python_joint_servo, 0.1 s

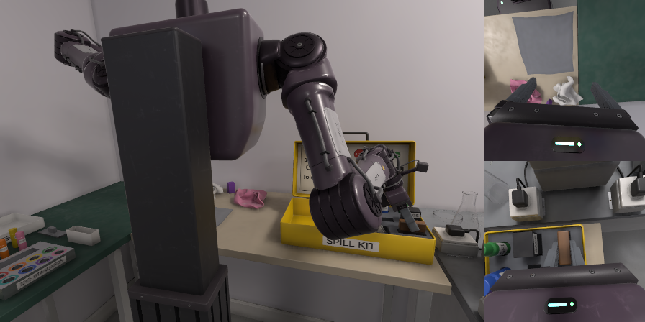R joints -36 13 31 122 -5 -87 -99, 251 -514 95, -4 -47 -88, -100 8 0, 21. L joints 143 59 -140 117 -77 21 124, 419 311 311, 0 0 -100, 26 97 0, 110. Torso joints 819. Base. Camera -508 -256 450, 94 27 -22, 27 -96 -5
right.servo_j([-0.622, 0.224, 0.544, 2.129, -0.085, -1.527, -1.727])
right.gripper.move(0.021)
left.servo_j([2.499, 1.029, -2.449, 2.040, -1.346, 0.364, 2.163])
left.gripper.move(0.110)
torso.move(0.819)
base.move(0.000, 0.000, 0.000)

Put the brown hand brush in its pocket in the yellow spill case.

right.servo_j([-0.625, 0.231, 0.536, 2.116, -0.083, -1.516, -1.719])
right.gripper.move(0.013)
left.servo_j([2.498, 1.027, -2.448, 2.039, -1.346, 0.365, 2.164])
